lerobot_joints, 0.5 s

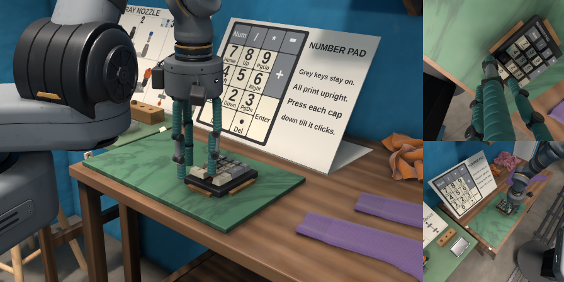R joints 58 -61 26 126 -8 33 -80, 439 -114 839, 0 0 -100, 97 -26 0, 50. Torso joints 702. Camera -237 -482 1197, 83 41 -37, 44 -90 1
{"j1.pos": 57.7, "j2.pos": -61.1, "j3.pos": 25.6, "j4.pos": 126.3, "j5.pos": -8.1, "j6.pos": 32.8, "j7.pos": -80.3, "grip.pos": 39, "t1.pos": 702.1}

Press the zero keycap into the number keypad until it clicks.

{"j1.pos": 58.4, "j2.pos": -59.2, "j3.pos": 25.6, "j4.pos": 126.3, "j5.pos": -12.7, "j6.pos": 34.7, "j7.pos": -79.9, "grip.pos": 39, "t1.pos": 702.0}
